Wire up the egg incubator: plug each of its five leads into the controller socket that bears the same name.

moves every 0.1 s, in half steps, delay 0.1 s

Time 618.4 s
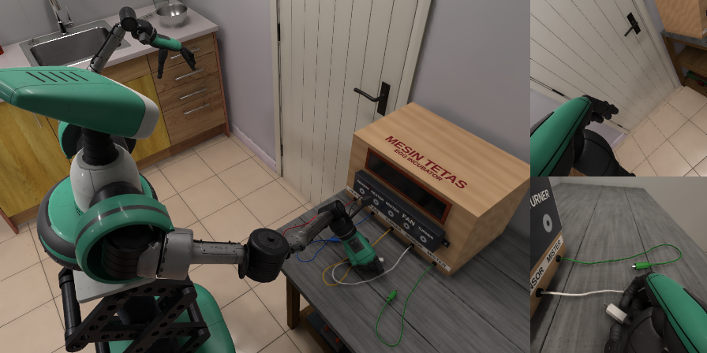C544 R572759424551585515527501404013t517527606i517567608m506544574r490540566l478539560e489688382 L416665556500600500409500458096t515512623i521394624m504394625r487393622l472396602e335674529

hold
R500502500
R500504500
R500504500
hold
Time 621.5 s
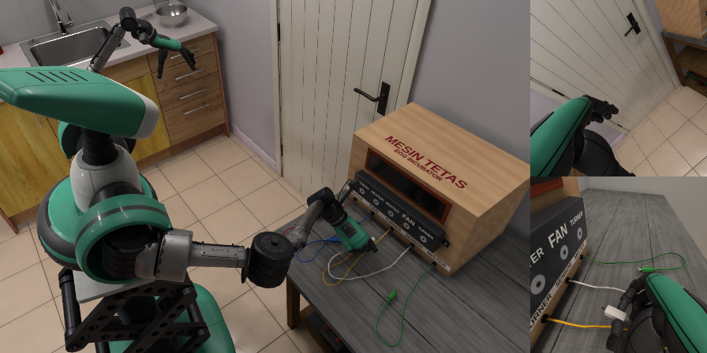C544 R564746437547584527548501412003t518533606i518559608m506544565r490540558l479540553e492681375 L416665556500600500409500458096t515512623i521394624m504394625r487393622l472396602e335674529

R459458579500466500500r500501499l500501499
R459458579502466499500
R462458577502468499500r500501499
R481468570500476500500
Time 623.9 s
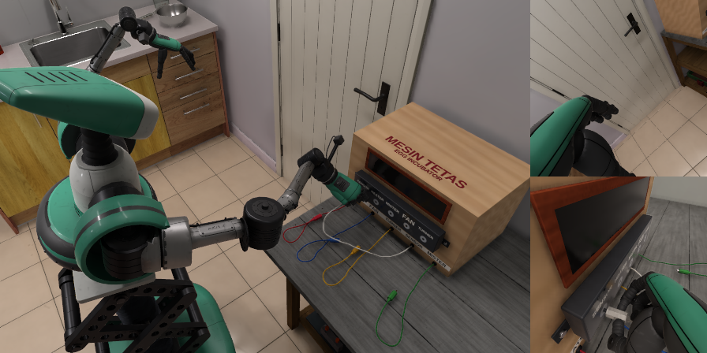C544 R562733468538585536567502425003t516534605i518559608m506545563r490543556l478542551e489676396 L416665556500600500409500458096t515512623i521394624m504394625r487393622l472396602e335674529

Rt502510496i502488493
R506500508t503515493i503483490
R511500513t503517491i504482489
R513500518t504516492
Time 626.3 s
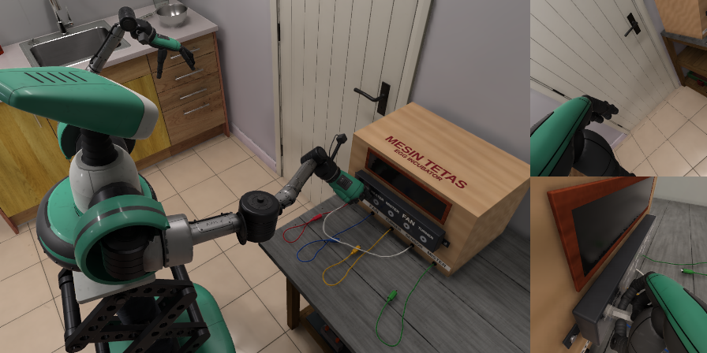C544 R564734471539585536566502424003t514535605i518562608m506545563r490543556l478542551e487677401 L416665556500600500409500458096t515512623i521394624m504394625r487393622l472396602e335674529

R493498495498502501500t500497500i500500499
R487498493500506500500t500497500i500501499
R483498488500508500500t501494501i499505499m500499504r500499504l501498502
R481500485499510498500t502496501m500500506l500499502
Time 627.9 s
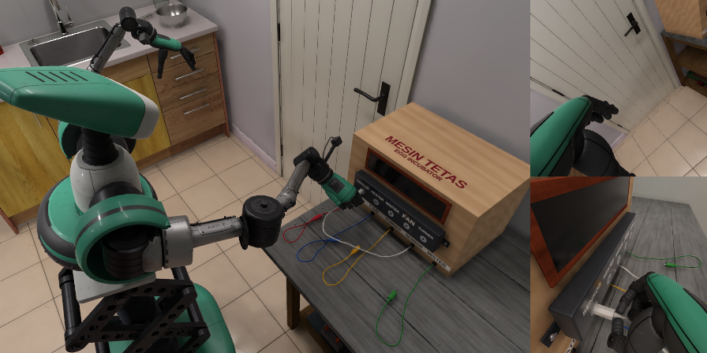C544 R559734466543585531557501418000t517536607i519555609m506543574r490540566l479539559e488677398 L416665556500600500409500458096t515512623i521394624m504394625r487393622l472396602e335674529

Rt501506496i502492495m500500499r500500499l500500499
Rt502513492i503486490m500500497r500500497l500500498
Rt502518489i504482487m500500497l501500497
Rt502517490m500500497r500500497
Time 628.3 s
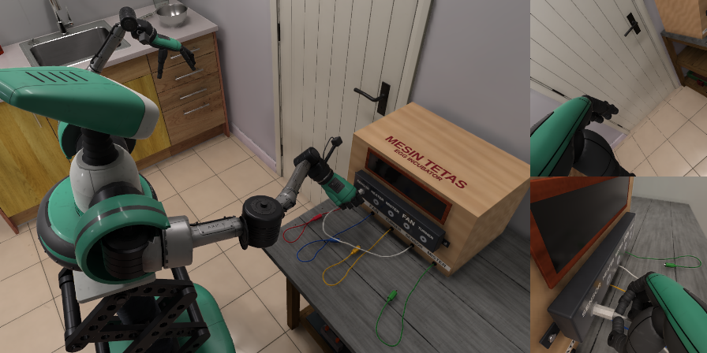C544 R559734466543585531557501418000t518537605i519553608m506543572r490540564l479539558e488677398 L416665556500600500409500458096t515512623i521394624m504394625r487393622l472396602e335674529

Rm500500497r500500497l501501497
R505498506m500500497r500500497
R510498511m500500497r500500497l500500498
R515498513i504483489m500500497r500501497l500500498
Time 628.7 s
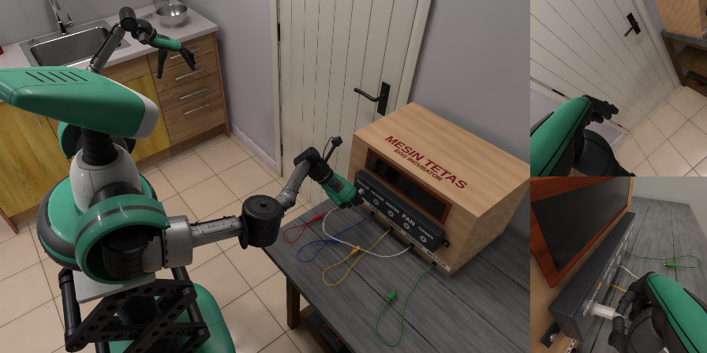C544 R559734466543585530557501418000t517538605i519553607m506544568r490540560l479540554e487677399 L416665555500600500409500458096t515512623i521394624m504394625r487393622l472396602e335674529

R517498516
R517496516m500500497r500501498l500501498
hold
hold
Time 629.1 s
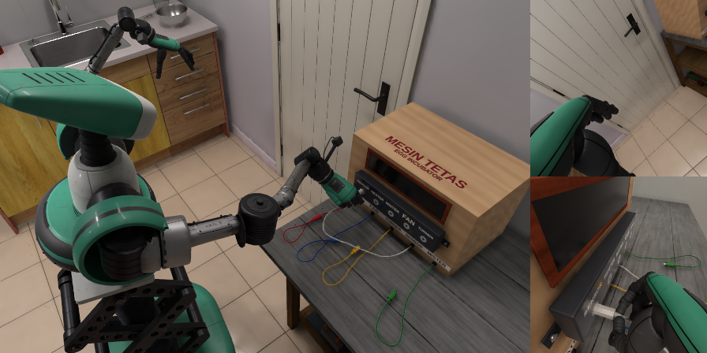C544 R560734466543585530556501417000t517538605i519553607m506544565r490541558l479540552e486677400 L416665555500600500409500458096t515512623i521394624m504394625r487393622l472396602e335674529

R511496508m500501498r500501499l500501499
R506496504
R502496499
R498496496t503517490r499501499l500501500
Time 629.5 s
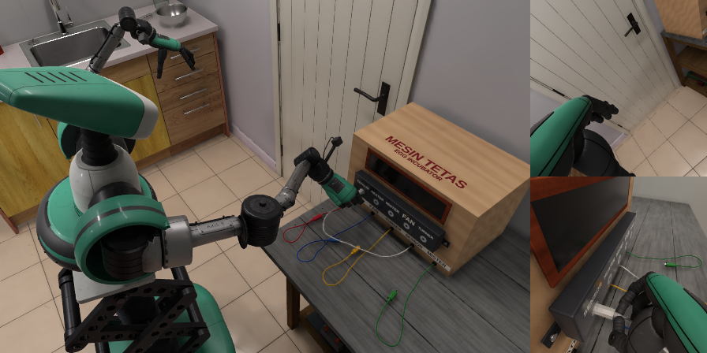C544 R560734466544585531557501418000t517538605i519553607m506545563r490542557l478541551e488677398 L416665556500600500409500458096t515512623i521394624m504394625r487393622l472396602e335674529

R496496497
hold
Rt502514492i503486491m500501500r500501499
hold
Rt502515491i503485490
Rt501510494i502491493m500500502r500499502l500499501
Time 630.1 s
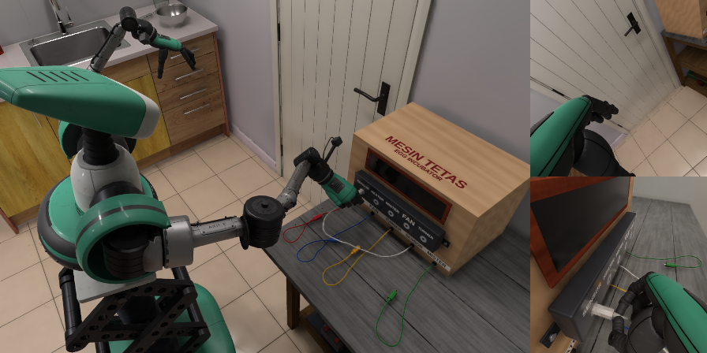C544 R559734466543585531557501418000t517537606i519553608m506545562r490543556l478542551e488677397 L417665556500600500409499458096t515512623i521394624m504394625r487393622l472396602e335674529

R499498498t501499499i500504498m500499506r500498506l501498505
R500496500t500492500i498513499m500498509r500499506
R499492498t500490501i498514500m500499506r500499507
R492478493t499491502r500499505l500500502
R485468483t499496501i499503501m500500504
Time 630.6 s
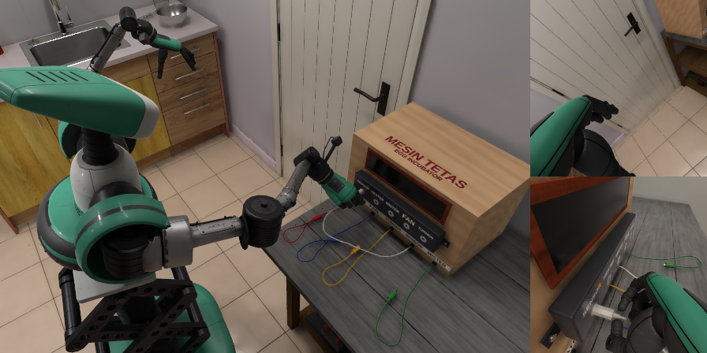C544 R559733466543585531557501418011t518529606i518566607m506544571r490541564l479540556e489676396 L416665556500600500409500458096t515512623i521394624m504394625r487393622l472396602e335674529

R484466463500498500500t500499500l500500502
R481472440i500499500r500500501
R482480415500496500500
R481488395l500500501
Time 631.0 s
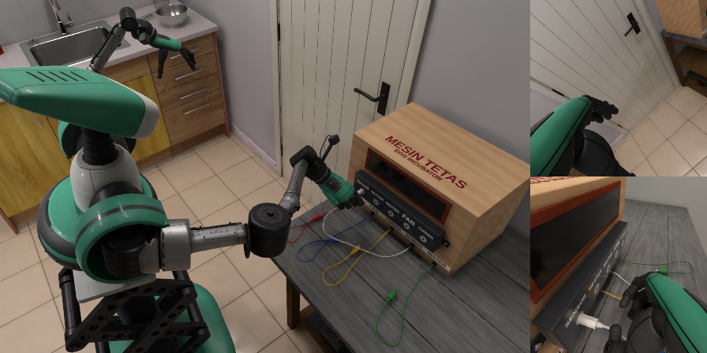C544 R555726457543584531558500419013t517527607i517567608m506543574r490540566l478540558e494673380 L416665556500600500409499458096t515512623i521394624m504394625r487393622l472396602e335674529

R481494386501496502500
R481498386501494502500
R484524401500494500500l501499501
R488554421498494501500
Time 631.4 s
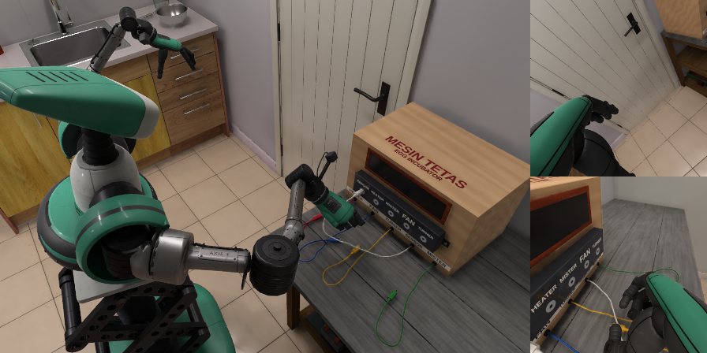C544 R552725437542584533561501421013t517527607i517567608m506543574r490540566l478540559e494671361 L417665556500600500409499458096t515512623i521394624m504394625r487393622l472396602e335674529

R491584455499494503500
R496598482500494500500
R498604496500496500500
R500596500500496500500
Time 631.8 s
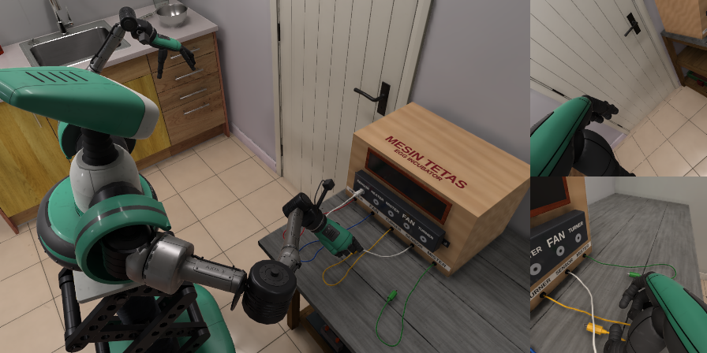C544 R550743426541584535564501424013t518527607i517567608m506544574r490540566l479539560e491678353 L416665556500600500409500458096t515512623i521394624m504394625r487393622l472396602e335674529

R500574500
R499550498500498500500
R497524499
hold
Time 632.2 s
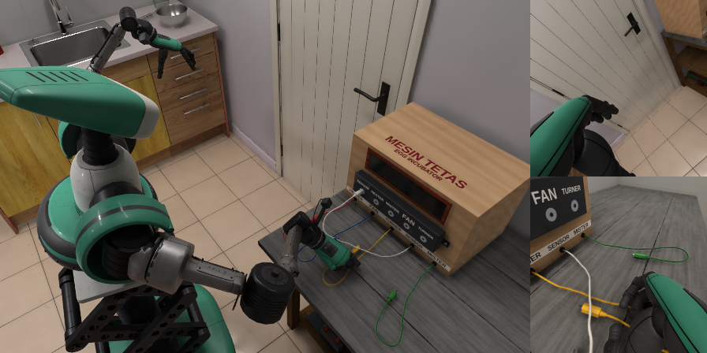C544 R550757426540584536566501425013t518527607i517567608m506544574r490540566l479539560e491683355 L417665556500600500409500458096t515512623i521394624m504394625r487393622l472396602e335674529

R500500500
hold
R503500501
R511502508
R521504516
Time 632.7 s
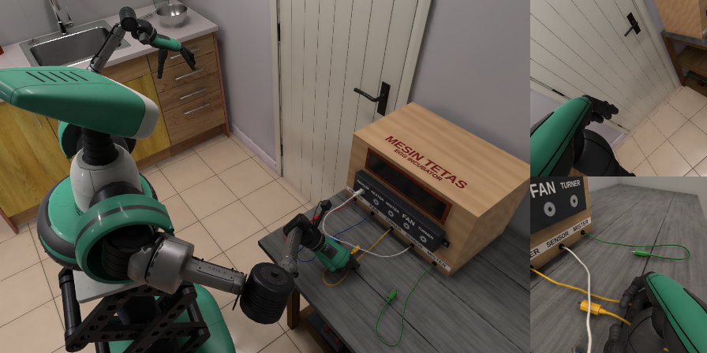C544 R550758427540585536566501425013t518527607i517567608m506544574r490540566l479539560e490683355 L416665556500600500409500458096t515512623i521394624m504394625r487393622l472396602e335674529

R528506524
R531504527499500498500t500503500i500497500
R524506521t500505500i501495500
R514508515i501495500
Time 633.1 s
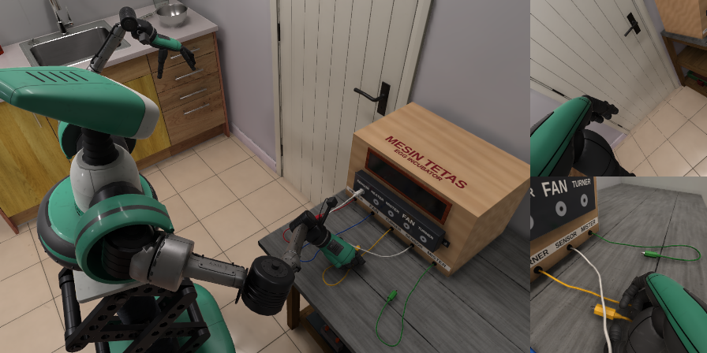C544 R556759431540585535566500425011t518528607i517565608m506543574r490540566l479539560e491685363 L417665556500600500409500458096t515512623i521394624m504394625r487393622l472396602e335674529

R505506506i501495500
R502504504t500502500i500495500
Ri500495500
Rt500500499i500498499
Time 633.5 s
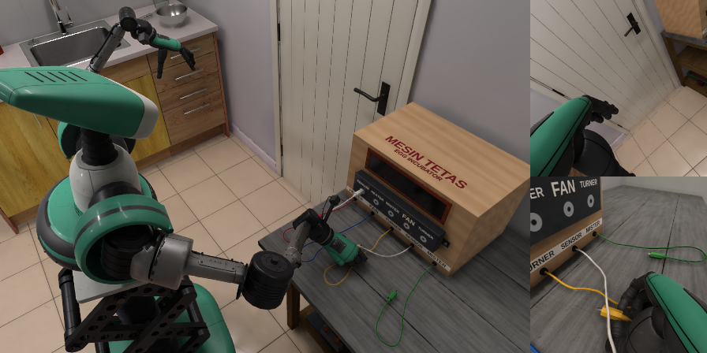C544 R557760432541585535566500424005t517532607i518560608m506544574r490540566l479539560e491685364 L416665556500600500409500458096t515512623i521394624m504394625r487393622l472396602e335674529

Rt500504497i501494497m500500498r500500498l500500498
Rt501509496i502491496m500500497r500500497
Rt501509496i502490496m500500497l501500497
Rt501509496m500500497r500500497
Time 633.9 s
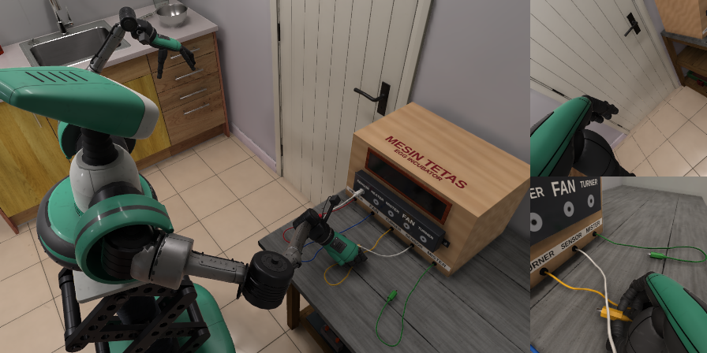C544 R557760432541585535566500424003t517533606i519558608m506544572r490540565l479539558e491685364 L416665556500600500409500458096t515512623i521394624m504394625r487393622l472396602e335674529

R498502501i501491495m500500497r500500497l501501497
R488494490t501510496m500500497r500500497
R478486473501502502500i502490495m500500497r500500497l500500498
R463482449500506500500m500500497r500500497l500500498
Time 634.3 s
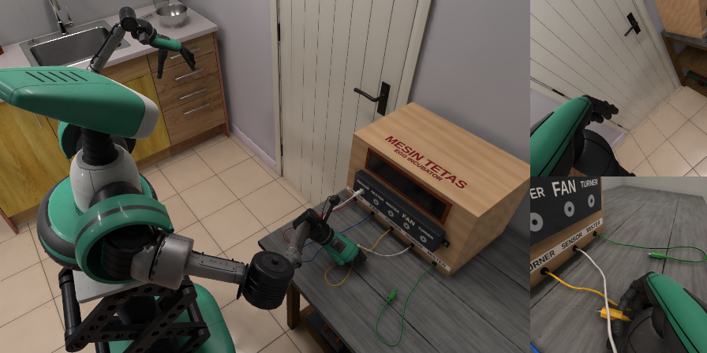C544 R556759431540585535566500425002t517533606i518558608m507544568r490540561l479540555e491684361 L417665556500600500409499458096t515512623i521394624m504394625r487393622l472396602e335674529

R459480431500508500500
R488464430500508500500m500500497r500501497l500501498e495470436
R527442437500508500500e497460450
R555428450500508500500
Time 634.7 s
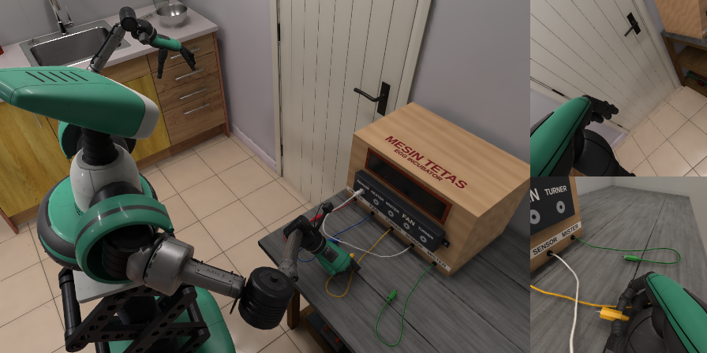C544 R551753418542584533562500421002t517533607i520558608m507544565r490541558l479540552e490678348 L416665556500600500409500458096t515512623i521394624m504394625r487393622l472396602e335674529

R564430459501508502500m500501498r500501499l500501499
R577440475499508503500
R589450491498508501500
R596462508500506500500r499501499
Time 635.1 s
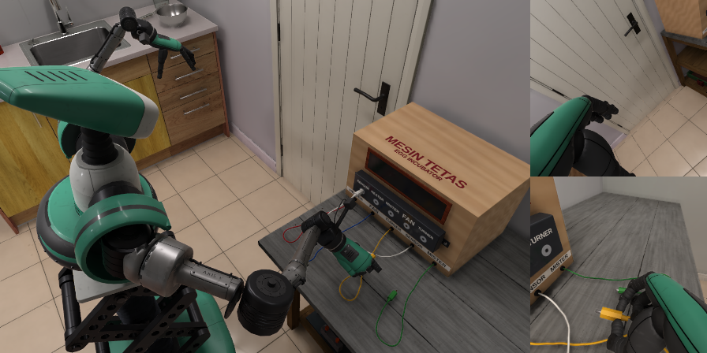C544 R563741411543585531558501418003t517533607i520558608m507545563r490542557l478541551e490674346 L416665556500600500409500458096t515512623i521394624m504394625r487393622l472396602e335674529

R597470516500506500500
R589480521499506498500
R575488521
R557496516499502498500
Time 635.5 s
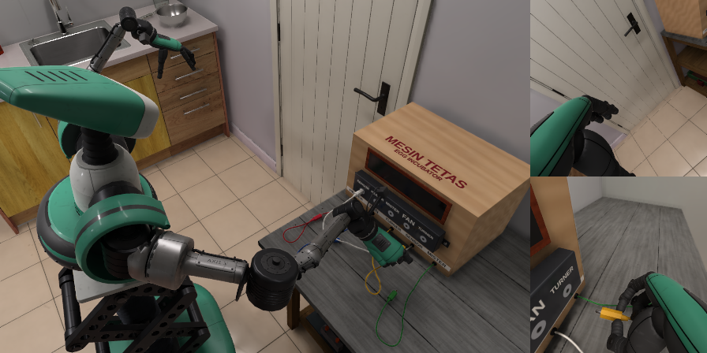C544 R585734414544585529554501416003t517533607i520558608m507545562r490542556l478542551e494673363 L417665556500600500409500458096t515512623i521394624m504394625r487393622l472396602e335674529

R540500513
R520502508
hold
hold
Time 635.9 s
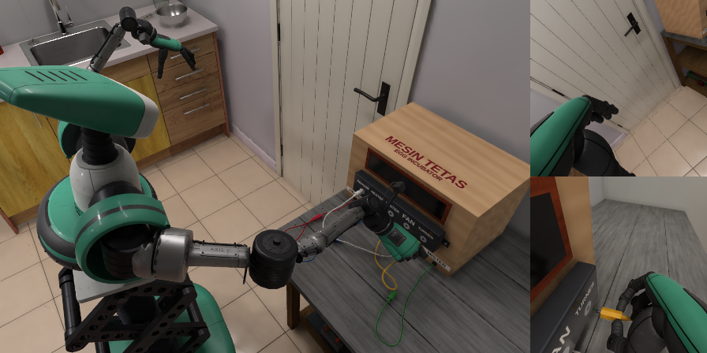C544 R592734416544585528553500415003t517533607i520558608m507545562r490542556l478542551e494674370 L417665556500600500409500458096t515512623i521394624m504394625r487393622l472396602e335674529

hold
hold
R506498504498504501500
R512498510499508503500
R513498512499508503500
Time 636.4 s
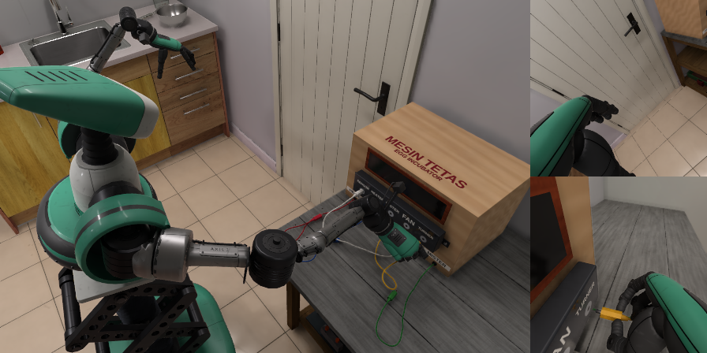C544 R593734416545585527552500414003t517533607i520558608m507545562r490542556l478542551e494674374 L416665556500600500409500458096t515512623i521394624m504394625r487393622l472396602e335674529

R512498510
R511498508
R511498508
hold
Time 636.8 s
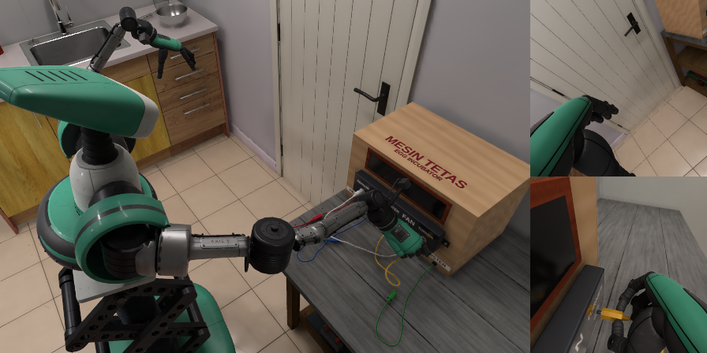C544 R595734417544586525549500413003t516533606i520558608m507545562r490542556l478542551e493675379 L416665556500600500409500458096t515512623i521394624m504394625r487393622l472396602e335674529

hold
hold
hold
R508498512t504512494i501488494
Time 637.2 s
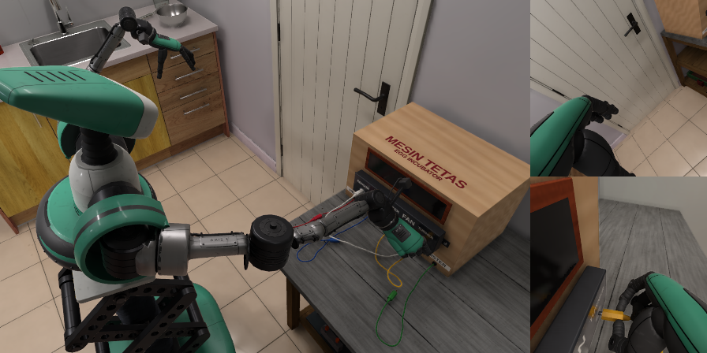C544 R596734418544586525549500413003t515534606i520558608m507545562r490542556l478542551e493675381 L416665556500600500409500458096t515512623i521394624m504394625r487393622l472396602e335674529

R513498516t505517490i502483490m500500501
R514498520t506518489i503483489
R515498521i504482489
Rt506518490e484502553
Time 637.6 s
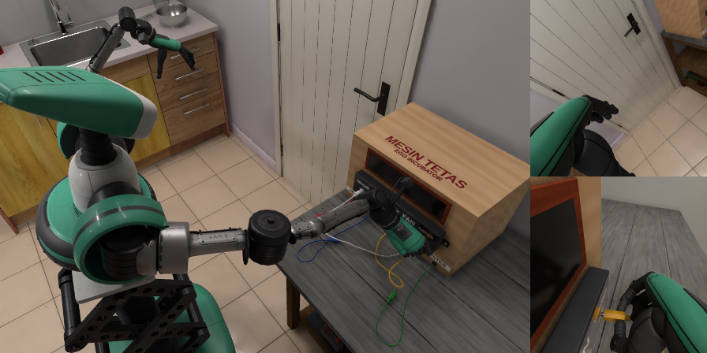C544 R597734418544586525549500413002t512534606i519558607m507545563r490542556l478542551e491676389 L416665555500600500409500458096t515512623i521394624m504394625r487393622l472396602e335674529

hold
hold
hold
R506498517
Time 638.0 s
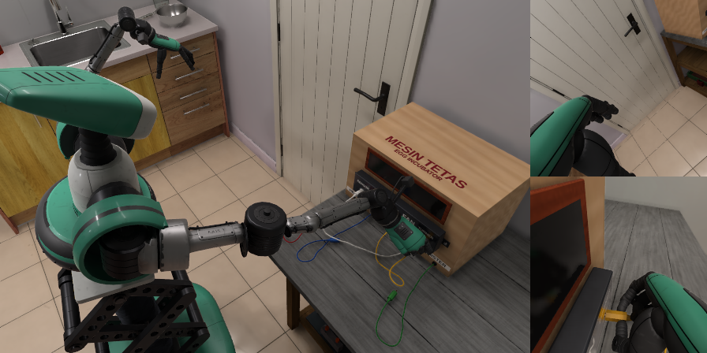C544 R598734419545586525548500412001t511535605i518558607m507545563r490542556l478542551e490676391 L416665555500600500409500458096t515512623i521394624m504394625r487393622l472396602e335674529

R506496521
Re484500544
hold
hold
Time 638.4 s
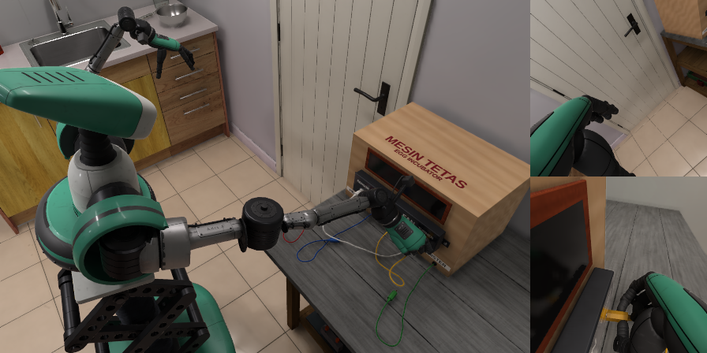C544 R598734419545586525548500412001t510535605i518558608m507545563r490542556l478542551e488676398 L416665555500600500409500458096t515512623i521394624m504394625r487393622l472396602e335674529

hold
R504496516e489498523
R503496514e481498538
R502496513e486498530
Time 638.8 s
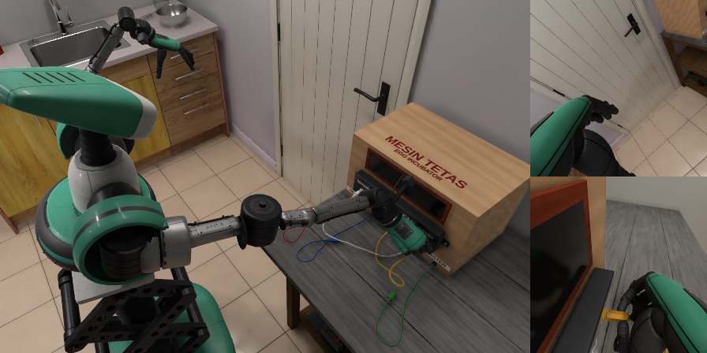C544 R598734419545586525548500412001t510535605i518558608m507545563r490542556l478542551e485677402 L416665555500600500409500458096t515512623i521394624m504394625r487393622l472396602e335674529

R503498514e497496508
Re504496496
hold
hold
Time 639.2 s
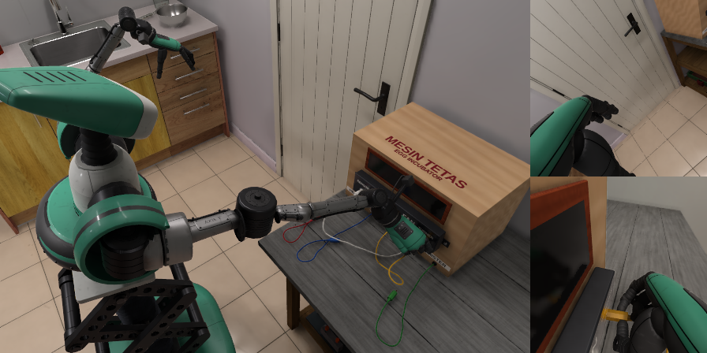C544 R598734420544586525548500412001t511535605i518558608m507545563r490542556l478542551e485676404 L416665555500600500409500458096t515512623i521394624m504394625r487393622l472396602e335674529

R506498517
R504498518
R504498518e524496454
R504498516e526494445
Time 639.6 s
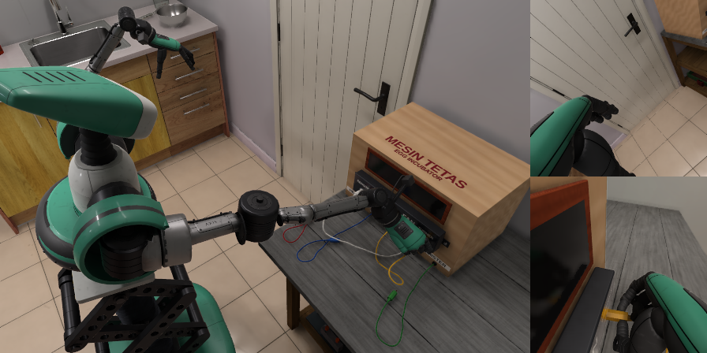C544 R598734420545586525548500412001t511536605i518558608m507545563r490542556l478542551e487676399 L416665555500600500409500458096t515512623i521394624m504394625r487393622l472396602e335674529

R500498513e524494450
R499498512e515494468
R497500508e513496471
R495500507e511496472
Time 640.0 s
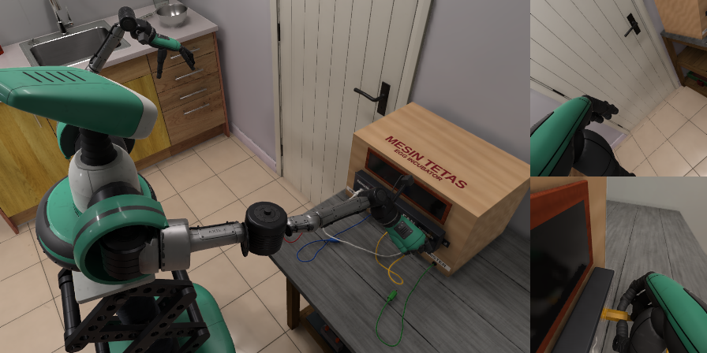C544 R598734420545586525548500412001t511535605i518558608m507545563r490542556l478542551e491675389 L416665555500600500409500458096t515512623i521394624m504394625r487393622l472396602e335674529

R495500507e507498483
R496500506e504498496
Re503500501
hold
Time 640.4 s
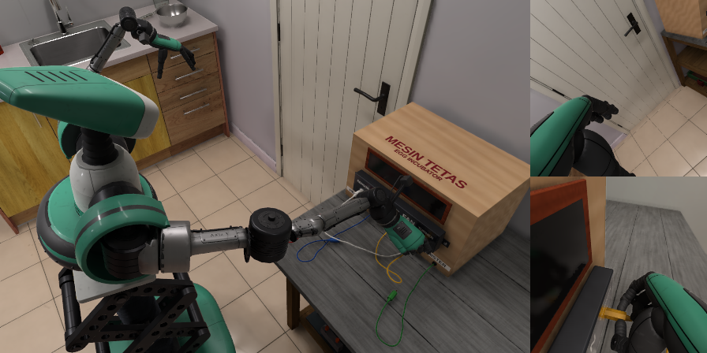C544 R597734420545586525549500413002t513535605i518558608m507545563r490542556l478542551e492675386 L416665556500600500409500458096t515512623i521394624m504394625r487393622l472396602e335674529

hold
R499500507t504513493i503486492m500500499
Rt501505498i501495498m500500499
R499498507t500499500i500500501m500500501
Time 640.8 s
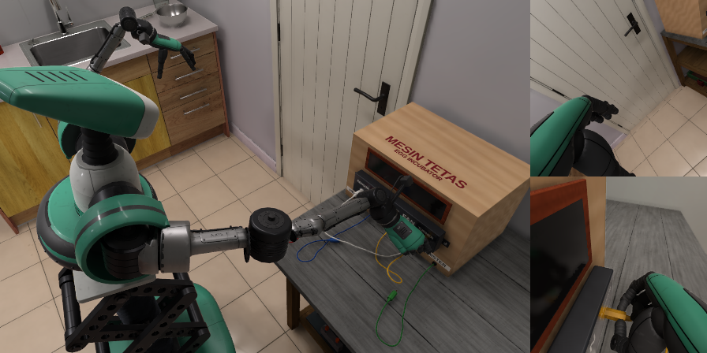C544 R597734420544586525549500413002t513535605i518559608m507545563r490542556l478542551e492675386 L416665556500600500409500458096t515512623i521394624m504394625r487393622l472396602e335674529

R499496507t500498500i500501500m500500501
R494484501t500497500i500501499
R487472493t500497501i500501499
R479464475500498500500t501494501i500504498m500500501r500499501l500499501
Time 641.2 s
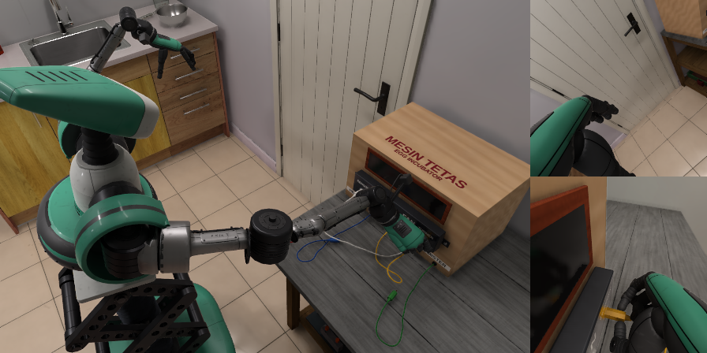C544 R596732420544586525549500413006t513532606i518562609m507545564r490542556l478542551e493674385 L417665556499600500409499458096t515512623i521394624m504394625r487393622l472396602e335674529

R472468458500494500500t502496500i499506499m500499505r501497503
R464480433500492500500t503497500i499504500m500500506r500498506l501498505
R458490416501490502500t503499500m500500506l501499504
R454494407501490502500m500500505r500500503l501498503
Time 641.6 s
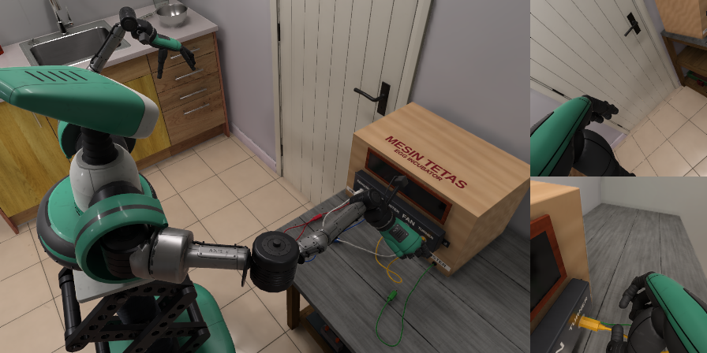C544 R589726408543586528554500416013t516527606i517567608m507544570r490540562l479540555e494669358 L416665556500600500409499458096t515512623i521394624m504394625r487393622l472396602e335674529

R453494405501488502500m500499504r500500502l500500504
R453498405500488500500r500500502l500500504
R455510411502488499500r500500502
R464540428502486499500r500500502
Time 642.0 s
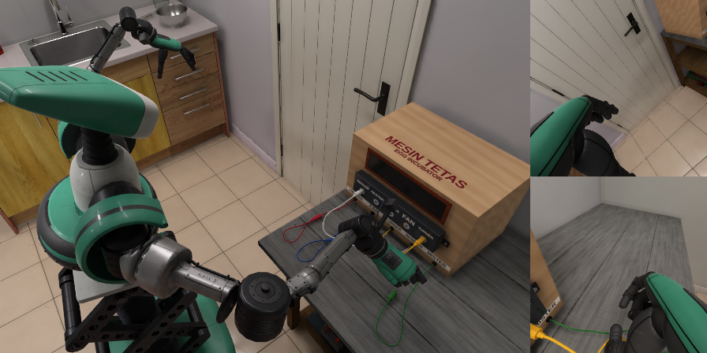C544 R580725391542585531559500420013t517527606i517567608m507543574r490540564l478539559e489667339 L416665556500600500409500458096t515512623i521394624m504394625r487393622l472396602e335674529

R475572450501486502500m500500501r500500502
R487594473501486502500
R495598494502488499500
R490588512502490499500
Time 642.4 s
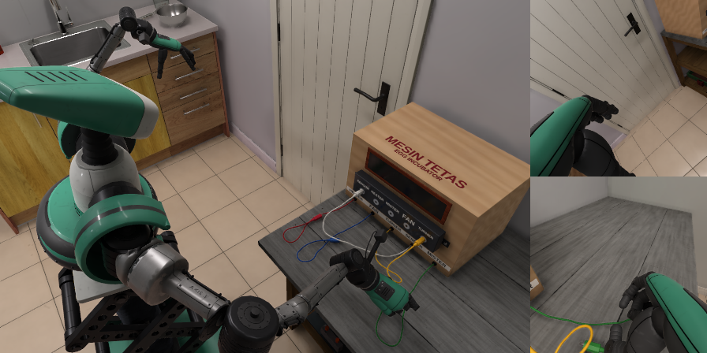C544 R575741383538585536567501426013t517527606i517567608m507543574r490540566l478539560e483669329 L416665556500600500409500458096t515512623i521394624m504394625r487393622l472396602e335674529

R483570524500490500500
R479542529500492500500
R479518526
R487502515500498500500
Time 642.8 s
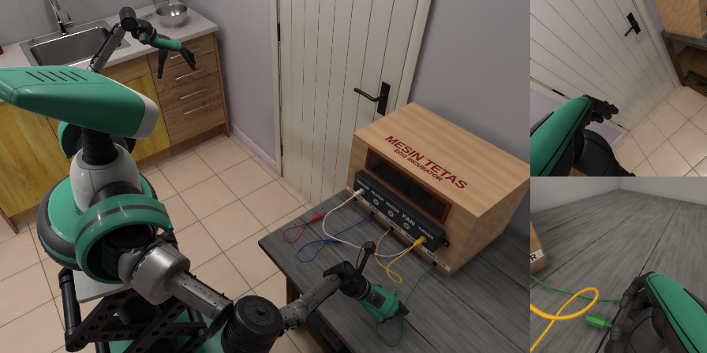C544 R572754388536585538572501430013t517527606i517567608m507543574r490540566l478539560e484675332 L417665556500600500409500458096t515512623i521394624m504394625r487393622l472396602e335674529

R496498506
hold
R500500500
R501500502
R510506511501500497500
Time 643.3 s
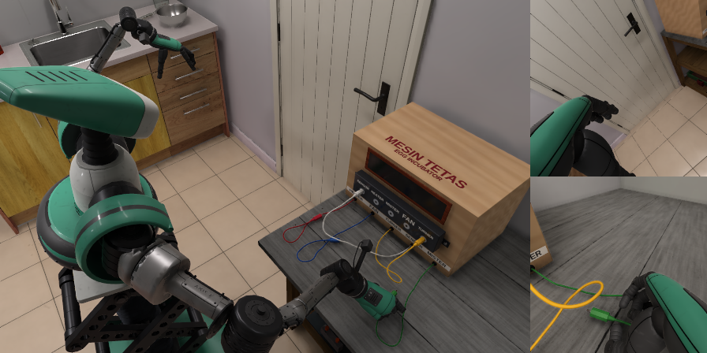C544 R571754389536585538572501431013t517527606i517567608m507543574r490540566l478539560e484675332 L417665556500600500409500458096t515512623i521394624m504394625r487393622l472396602e335674529

R520514517
R521520521
R520522517t501503500i501497500e513508531
R512522510t501505500i501495500
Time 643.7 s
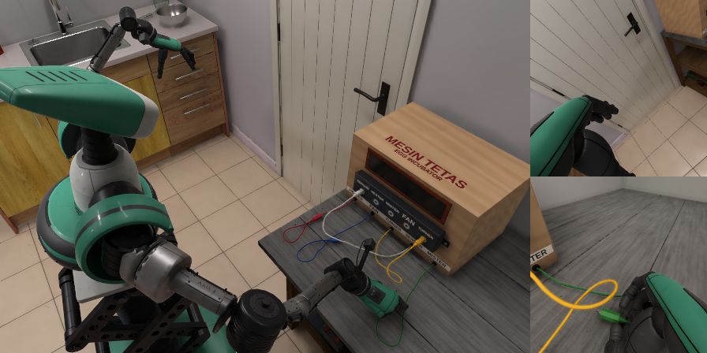C544 R575757393537584539572500431012t517528606i517566608m507543574r490540566l478539560e486678338 L417665556500600500409499458096t515512623i521394624m504394625r487393622l472396602e335674529

R507518505i501495500
R501510502i500495500
R500504500i500495500
Rt500502500i500497500
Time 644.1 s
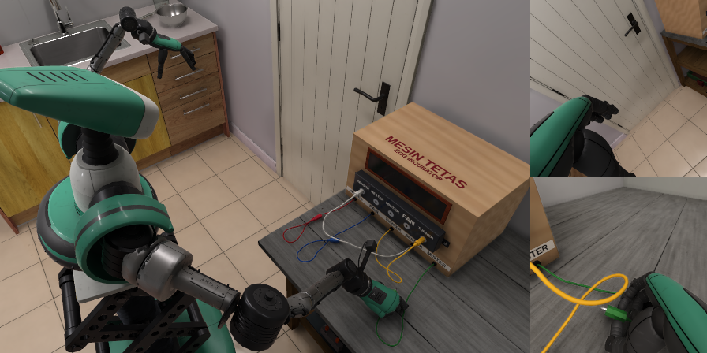C544 R576760393537584539572500431005t518532606i518560608m507543574r490540566l478539560e487679340 L416665556500600500409500458096t515512623i521394624m504394625r487393622l472396602e335674529

R500502500t500499500i500498499
Rt500503498i501495497m500500498r500501498l500500498
Rt501507496i502492495m500500497r500500497l501500497
Ri501494497m500500497r500500497
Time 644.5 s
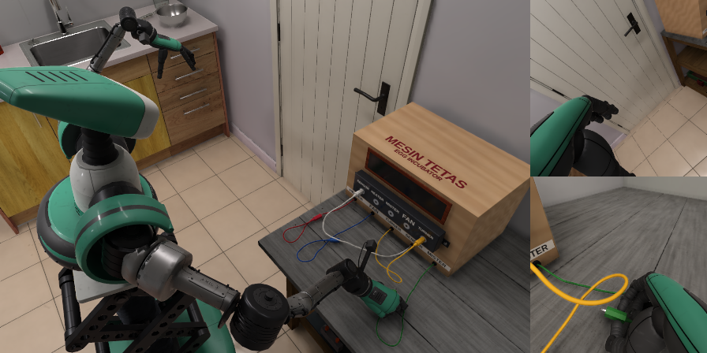C544 R576760393537584539572500431003t518533606i519558607m507543572r490540564l479539558e487679340 L416665556500600500409500458096t515512623i521394624m504394625r487393622l472396602e335674529

Rt500502499i500497499m500500497r500500497l501501497
R496498502t500503498i501496498m500500497r500500497
R482492504500502500500t500502499i501497499m500500497r500500497l500500498
R462484510500504500500t500501499m500500497r500500497l500500498
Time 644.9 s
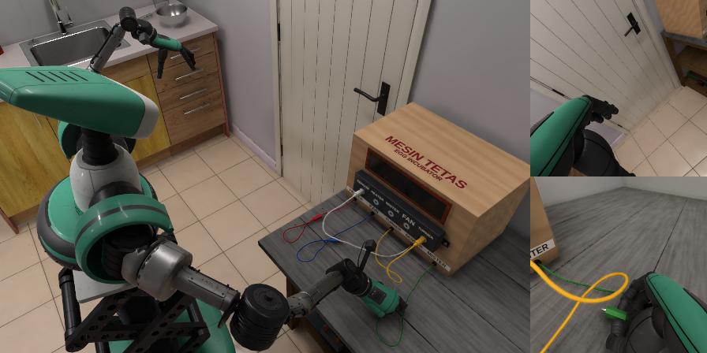C544 R575759394537585538572500430003t518533606i519559607m507543568r490540561l479540555e487679340 L417665556500600500409499458096t515512623i521394624m504394625r487393622l472396602e335674529

R433482518498506501500t500503499i501495498m500500497l500500498
R414484529498508501500i501494498m500500497r500501498l500501498
R428468549497510504500t500504498i500493497r500501498l500501498
R458446568497512504500t500505497i500492497m500501498
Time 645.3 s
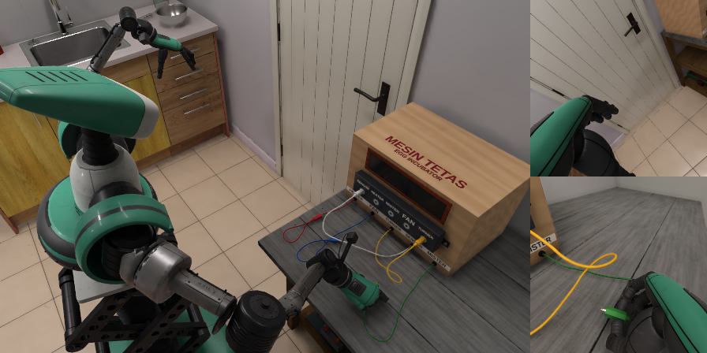C544 R560755399539585535568500426003t518533606i519559608m507543565r490541558l478541552e485677336 L416665556500600500409500458096t515512623i521394624m504394625r487393622l472396602e335674529

R484428580497510504500t500507497i501492496r500501499l500501499
R501424582496510504500t501507496i502491495
R515428584496510504500t501508496i502490495m500501499r499501499
R526440588497510504500t500505498i501493497r499501499e529482590
